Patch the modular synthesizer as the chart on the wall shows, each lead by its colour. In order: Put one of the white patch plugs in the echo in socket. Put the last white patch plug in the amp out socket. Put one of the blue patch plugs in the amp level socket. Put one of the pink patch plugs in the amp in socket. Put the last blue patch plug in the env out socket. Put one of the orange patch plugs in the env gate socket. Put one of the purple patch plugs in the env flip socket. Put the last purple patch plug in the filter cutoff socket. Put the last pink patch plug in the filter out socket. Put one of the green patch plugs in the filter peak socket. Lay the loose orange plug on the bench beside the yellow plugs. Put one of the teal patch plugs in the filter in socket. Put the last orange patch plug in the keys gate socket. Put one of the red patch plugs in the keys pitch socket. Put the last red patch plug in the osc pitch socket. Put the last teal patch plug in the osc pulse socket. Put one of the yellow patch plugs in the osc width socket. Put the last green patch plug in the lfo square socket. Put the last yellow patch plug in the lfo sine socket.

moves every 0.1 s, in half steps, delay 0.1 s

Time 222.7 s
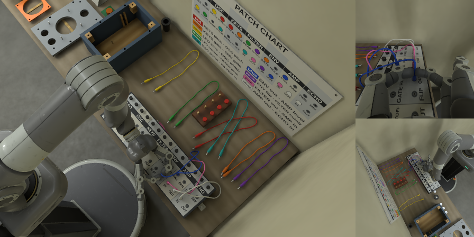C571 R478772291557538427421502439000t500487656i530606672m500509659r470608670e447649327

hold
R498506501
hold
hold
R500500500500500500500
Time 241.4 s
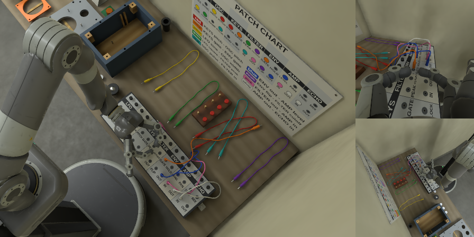C571 R470763316571533439435497424015t500480658i530625656m500518660r470624657e422642348

R482446514
R490470508
R497490503
hold
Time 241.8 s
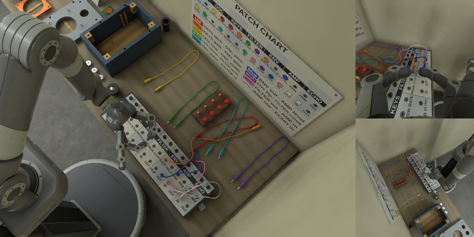C571 R466752319571534439435498424016t500480658i530625657m500518660r470625657e416632343

hold
R510512492503500501500
R520524481505500502500
R528534474508502503500
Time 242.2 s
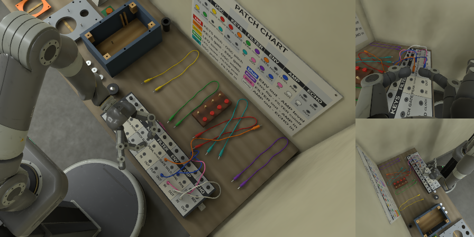C571 R467753319571534439435498424016t500480658i530625657m500518660r470625657e416632343

R530540473509502505500
R532542472509500507500e544514480
R531540470509500507500e544512476
R528530474509500505500e534512482
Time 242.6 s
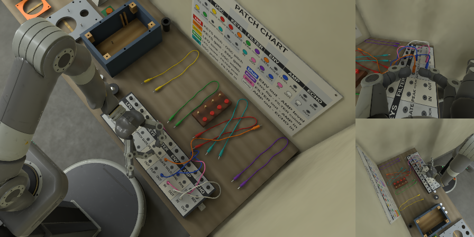C571 R473761313569540440434500424016t500480658i530625657m500518660r470625657e424636341

R522522480e523510489
R519516484e519512493
R517512484e517510493
R514508486
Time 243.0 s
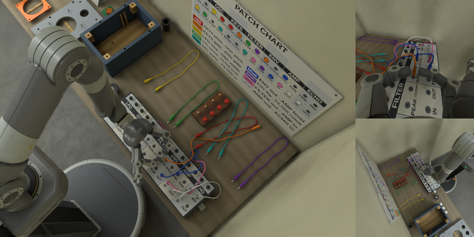C571 R479767308568543441434501425016t500480658i530625657m500518660r470625657e430639338

R509506490
R505502496
hold
R502500499
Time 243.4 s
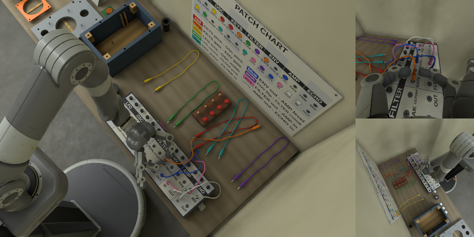C571 R481768306568543441434501424016t500480658i530625657m500518660r470625657e432640337

hold
R500500500t500505500m500496500
Rm500495500
Rt500505500m500495500
Rt500504500m500495500
